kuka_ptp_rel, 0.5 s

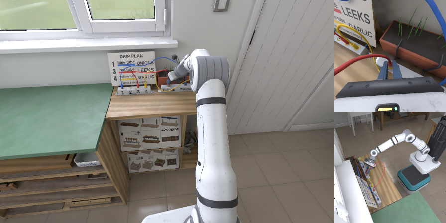R joints 10 42 73 40 38 -63, 828 -45 74, 58 30 -76, 46 -89 -1, 13. Torso joints 307. Camera 6 134 566, 73 -14 -67, -19 -98 0

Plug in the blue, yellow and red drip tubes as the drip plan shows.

PTP_REL {A1 -0.05, A2 1.40, A3 0.57, A4 1.59, A5 -1.44, A6 -1.99}
GRIP(0.2)
